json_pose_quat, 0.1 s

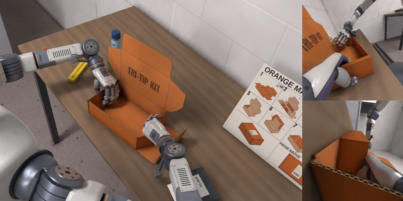R 556 -204 868, 84 22 -50, -14 97 19, 0, tips 9 42 122, 21 52 125, 5 54 124, -13 55 123, -28 50 109. L 541 50 854, -37 -18 -91, 9 97 -23, 16, tips 14 -27 124, 21 -57 124, 4 -59 124, -12 -66 121, -28 -69 109. Base. Camera -109 -531 1798, 60 33 -73, 54 -84 7
{"right": {"position": [0.556, -0.204, 0.868], "rotation": [0.486, -0.013, 0.866, 0.119], "gripper": 0.000, "thumb": [0.009, 0.042, 0.122], "index": [0.021, 0.052, 0.125], "middle": [0.005, 0.054, 0.124], "ring": [-0.013, 0.055, 0.123], "little": [-0.028, 0.050, 0.109]}, "left": {"position": [0.541, 0.050, 0.854], "rotation": [0.183, -0.064, -0.975, 0.106], "gripper": 0.016, "thumb": [0.014, -0.027, 0.124], "index": [0.021, -0.057, 0.124], "middle": [0.004, -0.059, 0.124], "ring": [-0.012, -0.066, 0.121], "little": [-0.028, -0.069, 0.109]}, "base": [0.000, 0.000, 0.000]}

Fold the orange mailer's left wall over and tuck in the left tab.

{"right": {"position": [0.558, -0.201, 0.855], "rotation": [0.501, -0.019, 0.857, 0.118], "thumb": [0.020, 0.080, 0.099], "index": [0.019, 0.029, 0.113], "middle": [0.005, 0.042, 0.118], "ring": [-0.012, 0.047, 0.119], "little": [-0.028, 0.049, 0.109]}, "left": {"position": [0.543, 0.050, 0.834], "rotation": [0.199, -0.048, -0.971, 0.122], "gripper": 0.000, "thumb": [0.022, -0.068, 0.105], "index": [0.020, -0.044, 0.118], "middle": [0.005, -0.054, 0.122], "ring": [-0.012, -0.064, 0.120], "little": [-0.027, -0.067, 0.109]}}
